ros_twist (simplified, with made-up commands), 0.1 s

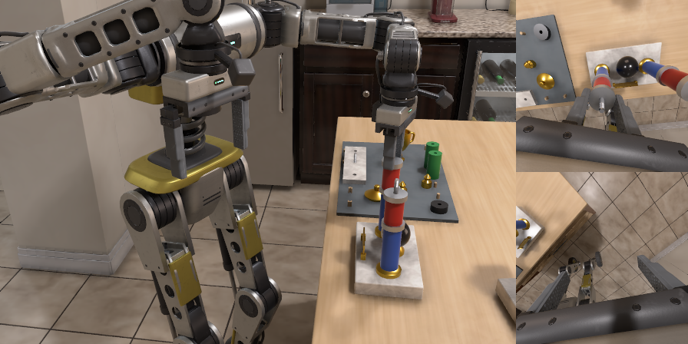R 393 -320 366, 0 0 -100, 0 -100 0, 110. L 451 125 209, 0 0 -100, 17 -99 0, 38. Camera 886 -790 668, -59 68 -44, 76 65 -3

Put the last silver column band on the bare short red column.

right_twist: {linear: {x: 0.000, y: 0.000, z: 0.000}, angular: {x: 0.00, y: 0.00, z: 0.00}}
right_gripper: {position: 0.110}
left_twist: {linear: {x: 0.000, y: 0.000, z: 0.000}, angular: {x: 0.00, y: 0.00, z: 0.00}}
left_gripper: {position: 0.053}
